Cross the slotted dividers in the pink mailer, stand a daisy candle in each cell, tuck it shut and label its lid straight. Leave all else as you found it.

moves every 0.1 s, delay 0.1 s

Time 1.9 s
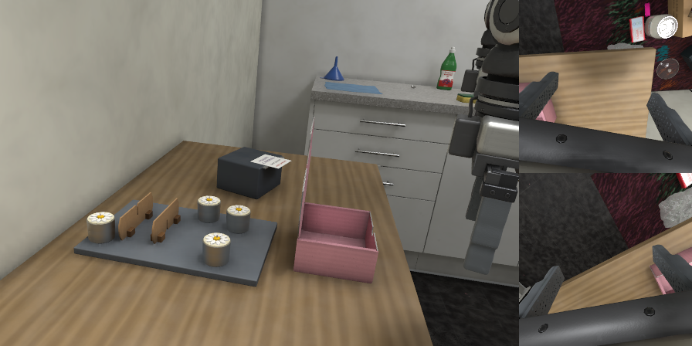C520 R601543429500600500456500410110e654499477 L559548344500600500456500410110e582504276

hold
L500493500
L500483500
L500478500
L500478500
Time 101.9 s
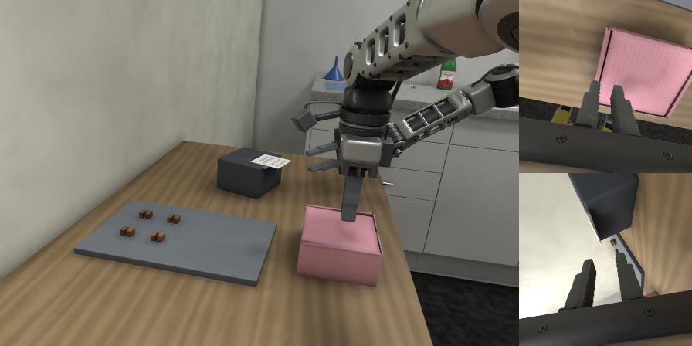C520 R532571474408519467523597490026e645523492 L538565391500600500516500599015e548488323

R496498508499504500500
R499499502500501500503
hold
hold
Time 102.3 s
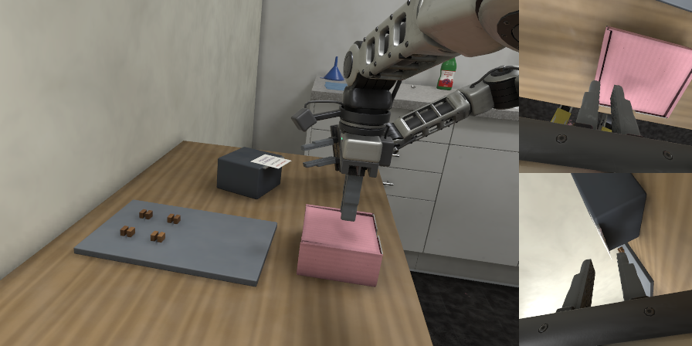C520 R531570477406518471523597488029e645524492 L538565391500600500516500599015e548488323

R500500500
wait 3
R493503499
R486506497
R482505496
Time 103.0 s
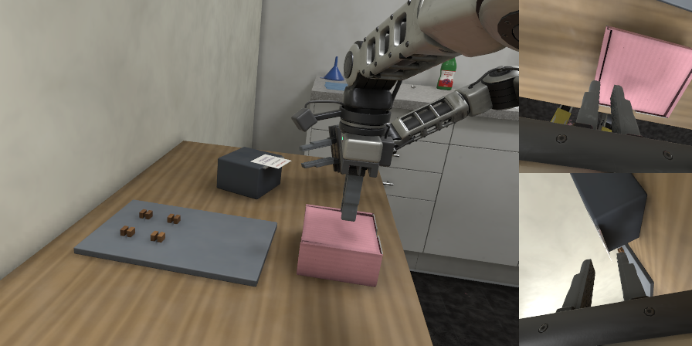C520 R529571477406518471523597488029e644525491 L538565391500600500516500599015e548488323

R482503496
R484501496
R486500496
R492500498
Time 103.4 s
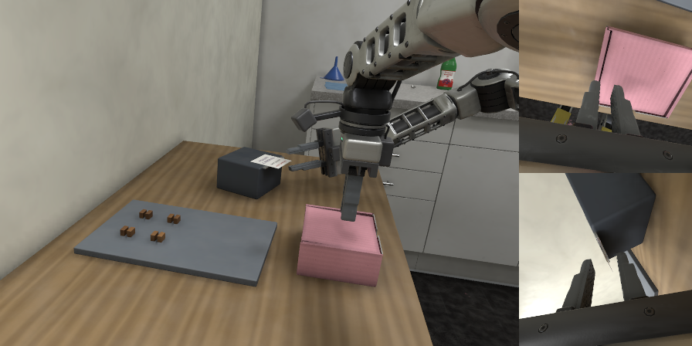C520 R521572474406518471523597488029e636526489 L538565391500600500516500599015e548488323

hold
hold
R500500500500500500491
R500500500
hold
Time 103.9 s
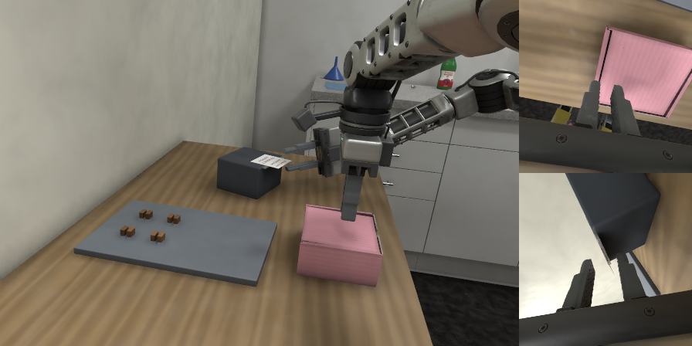C520 R520572474406518471523597488029e634527488 L538565391500600500516500599015e548488323

hold
R500500500500500500480
hold
hold
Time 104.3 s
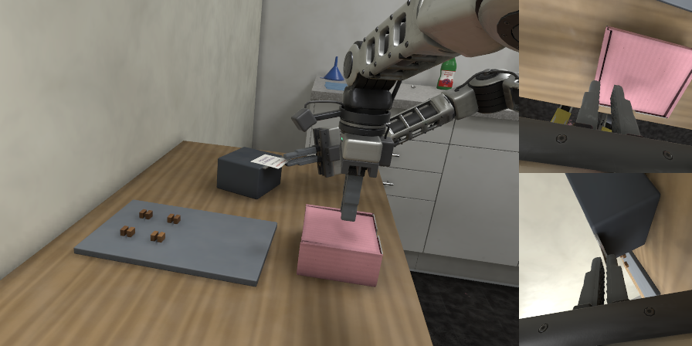C520 R520572474406518471523597488000e634527488 L538565391500600500516500599015e548488323

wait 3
R500502500
hold
hold
R499497501
R498492502
R495484503
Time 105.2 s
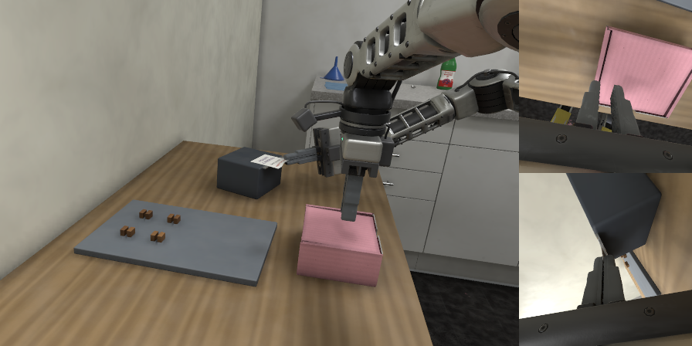C520 R520572474406518471523597488000e634527488 L538565391500600500516500599015e548488323

R493477505
R493474505
R497477502
R499480501 L501499499
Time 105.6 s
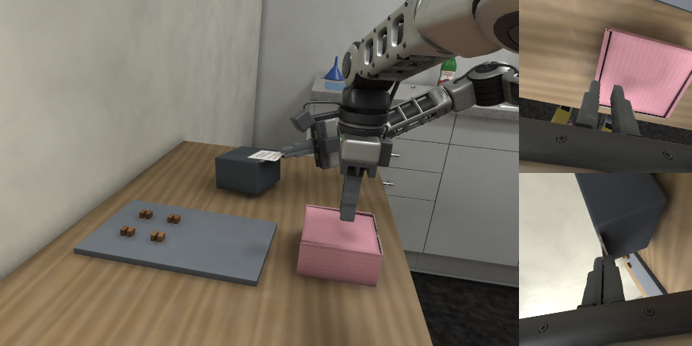C520 R518568475407521471525596488000e633522487 L538565391501600500516500599015e548488323

hold
hold
R502496500
R500500500
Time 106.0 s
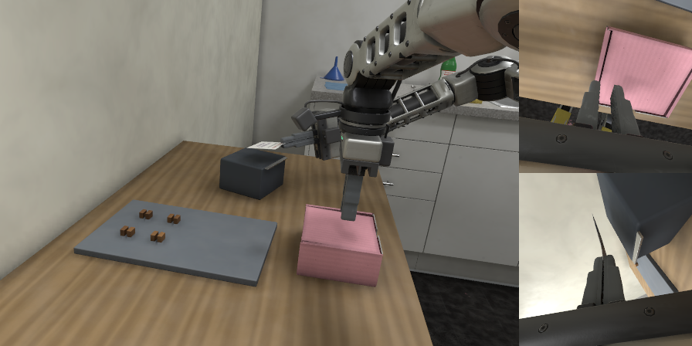C520 R518563475406519471523596488000e633520488 L538565391500600500516500599015e548488323

R501501498
R504501488500498501500
R509501477500496500500
R514503464500494500500
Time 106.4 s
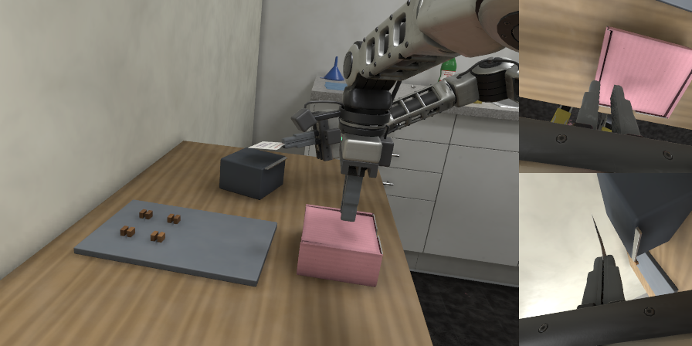C520 R518563473406518470522597488000e634521488 L538565391500600500516500599015e548488323

R517503453500493500500
R519503448500492500500
R521502446499492500500
R521503446499492500500
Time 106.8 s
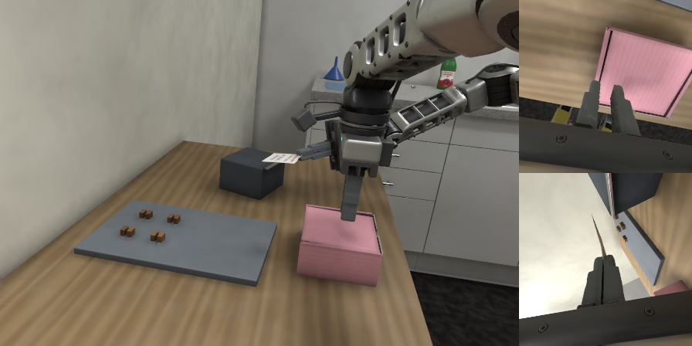C520 R526564455410518461524597490000e640524490 L538565391500600500516500599015e548488323

R521503446500491500500
R521503446500491500500
R521502446500492500500
R520502448500492500500e509541488
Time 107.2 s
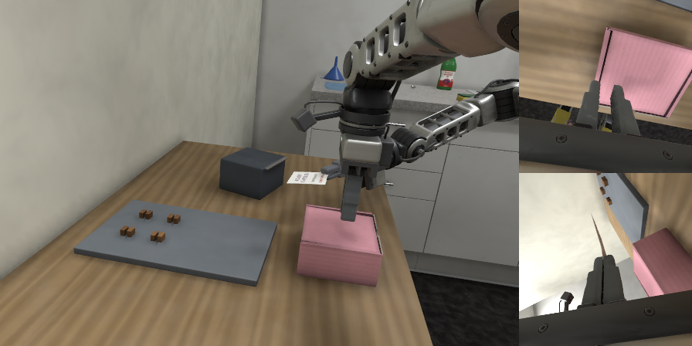C520 R537565432416518450525597493000e645534490 L538565391500600500516500599015e548488323

R519502452500492501500e505532487
R514501462500494501500e502524489
R510501475499496500500e501518492
R505500487e500508496
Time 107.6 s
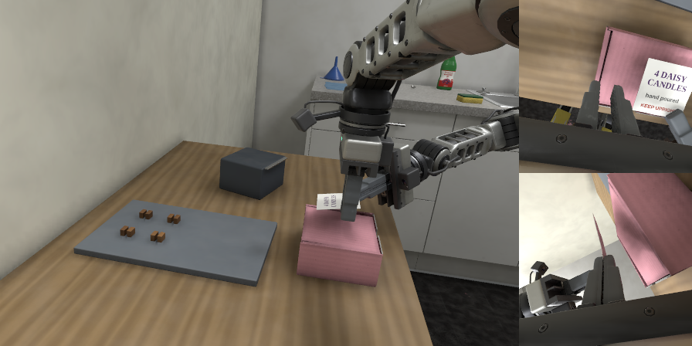C520 R546566412421518441525597496000e649550485 L538565391500600500516500599015e548488323

Re499501499
hold
hold
hold
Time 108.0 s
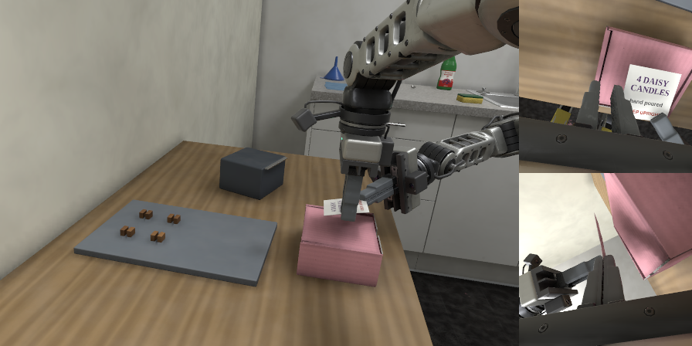C520 R547566409422518439526597495000e649552484 L538565391500600500516500599015e548488323

hold
R500499500
hold
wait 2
R500505499501501500500 L499503508
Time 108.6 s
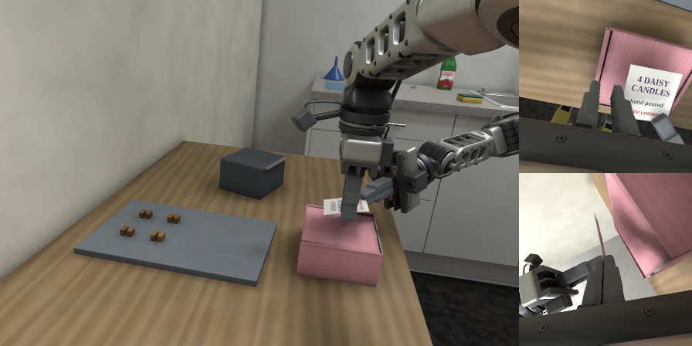C520 R547566409422518439526597495000e649552484 L538565391500600500516500599015e548488323

R500511500501503500500 L497506517
R500515501 L495509526
R500516501 L494512530
R500514500 L495514528
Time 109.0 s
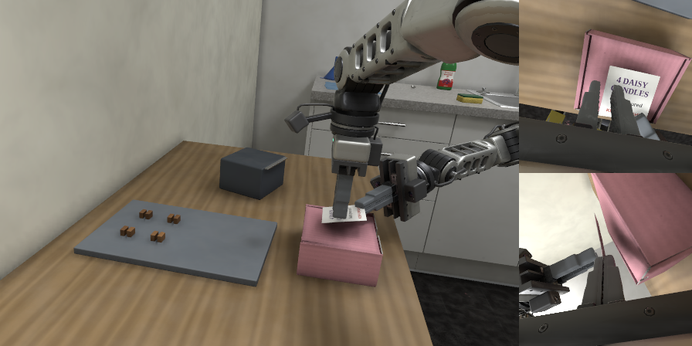C520 R547571409421518442525597496000e650557482 L536568399500600500516500599015e547490329

R500510499 L496515521
L498515512
L499515504
R500500500 L500512500
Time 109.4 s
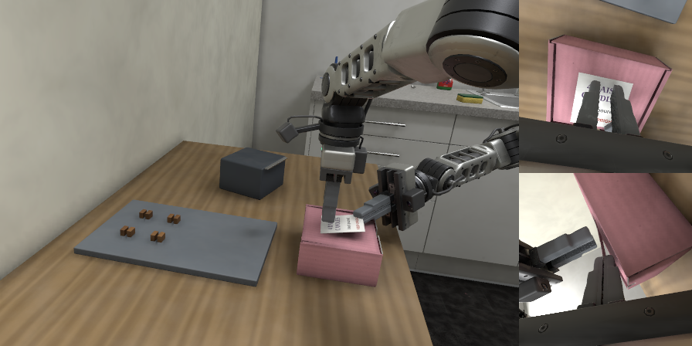C520 R547574409421518442525597495000e651558481 L534575407501600500516500599015e547496339

L500509500
L500505500
hold
hold
R500499500500500500510
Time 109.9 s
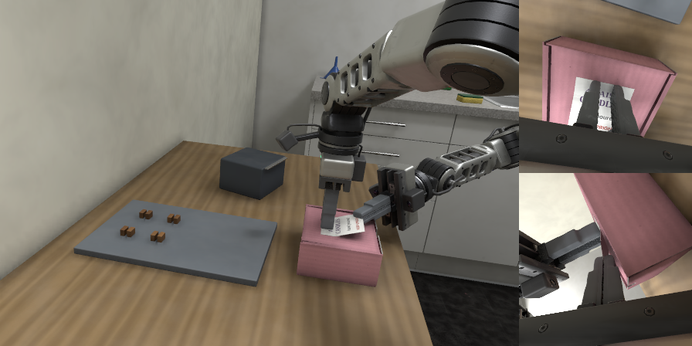C520 R547574409421518442525597496000e650558481 L534577407500600500516500599015e547498340

R500497501500500500513
hold
hold
hold
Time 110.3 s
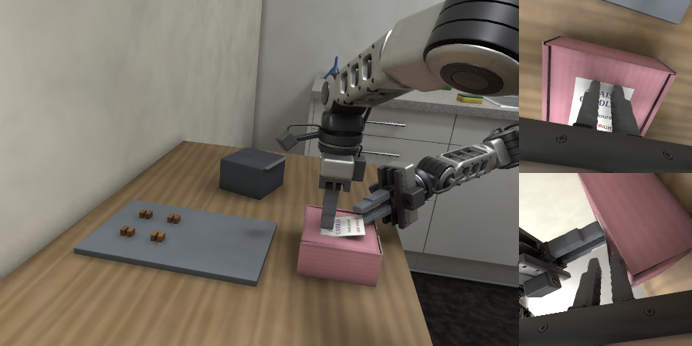C520 R547573409421518442525597496013e650558481 L534577407500600500516500599015e547498340

R506498504
R512495508
R516492513
R519490516500500500517
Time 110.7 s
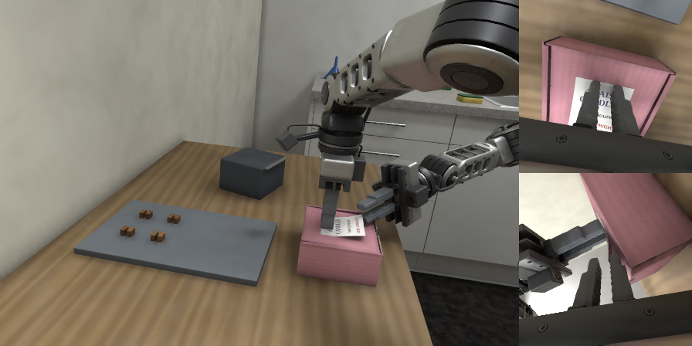C520 R550572411421518442525597496013e653556483 L534577407500600500516500599015e547498340

R520485521
R518481524500500500519
R516479525 L500499500
R516480524500500500507e514449513 L501496499
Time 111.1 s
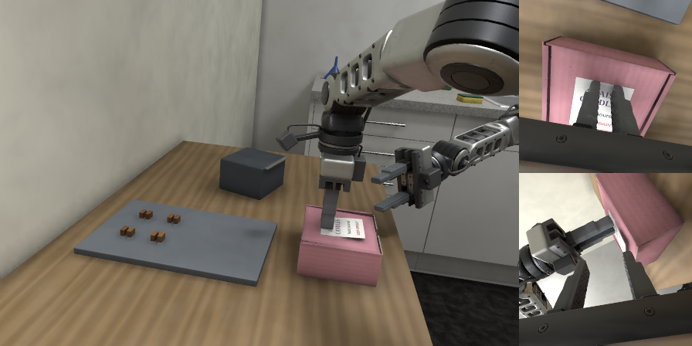C520 R558566420421518442525597496043e661542490 L534577407500600500516500599015e547498340

R513484520e513462507 L510495497
R509489512 L520498495
R504495506 L516504497
R501499502 L505508499
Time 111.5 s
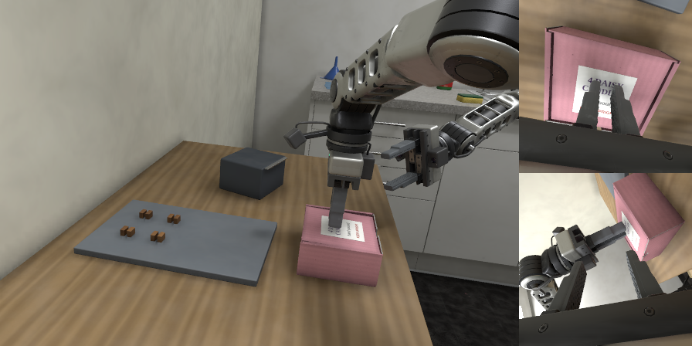C520 R563559429420518442525597496050e666525494 L539576406500600500516500599015e547496339

L500506500
hold
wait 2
L500500500
L501496499
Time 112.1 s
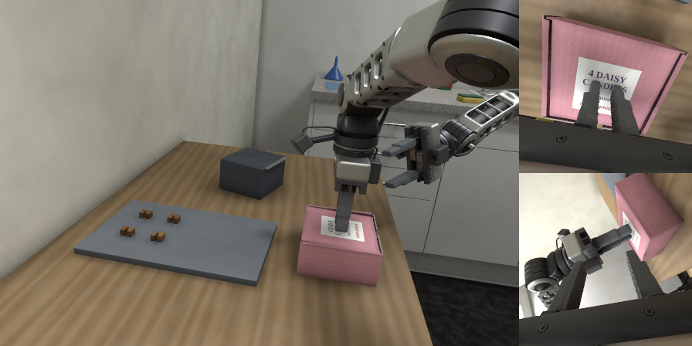C520 R563559429421518442525597496050e666524494 L540577406500600500516500599015e547496339

L510495497
L519498496
L516504497
L506508499
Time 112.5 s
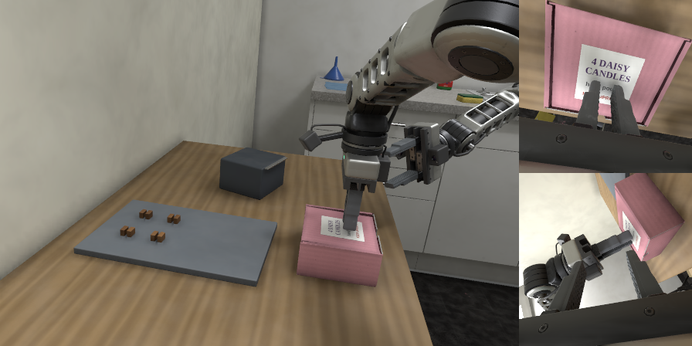C520 R563559429421518442525597496050e666524494 L544576405500600500516500599015e548494338

L501506500
hold
hold
L499494499
L497485496500500500519
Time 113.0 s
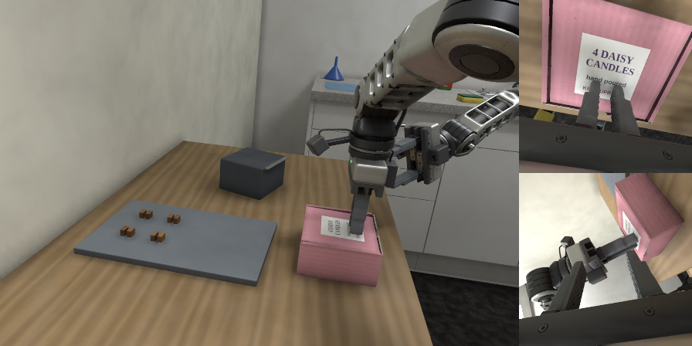C520 R563559429421518442525597496050e666524494 L546578405500600500516500599015e548494338

L492476486
L488472476500500500526e500482473
L485473472
L485476472500500499507
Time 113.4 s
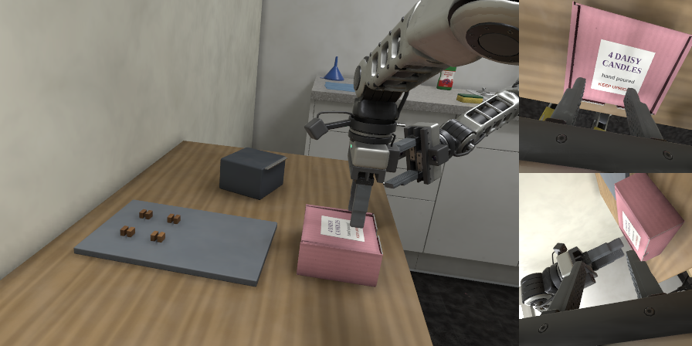C520 R563559429421518442525597496050e666524494 L543569399500600500516500599053e548489331

L488481478
L492487485
L496494493
hold
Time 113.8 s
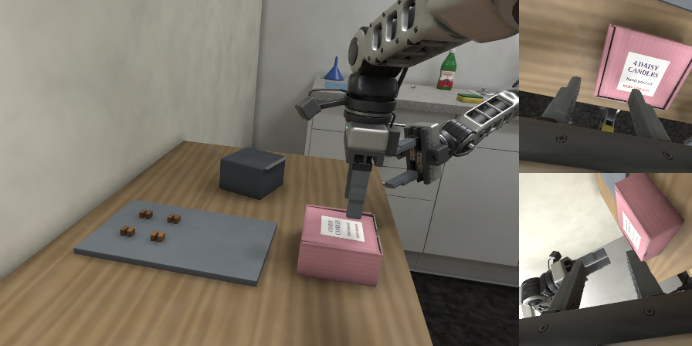C520 R563559429421518442525597496050e666524494 L539560389501600501516499599060e549486320

hold
hold
hold
L500500500
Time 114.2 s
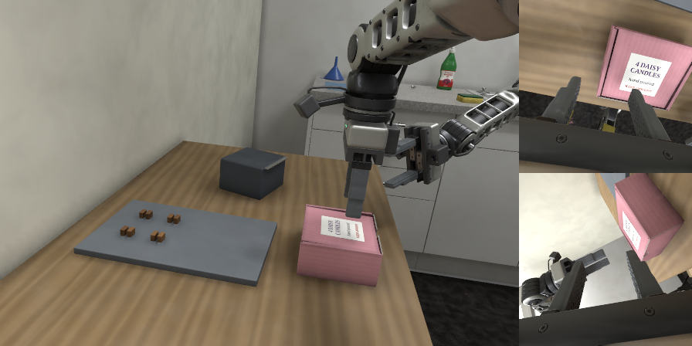C520 R563559429421518442525597496050e666524494 L538560388501600500516499599060e549486319

hold
hold
hold
hold
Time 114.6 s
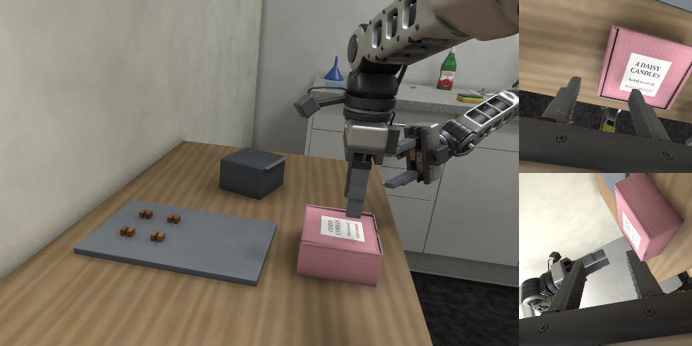C520 R563559429421518442525597496050e666524494 L538560388501600500516500599060e549486319

done
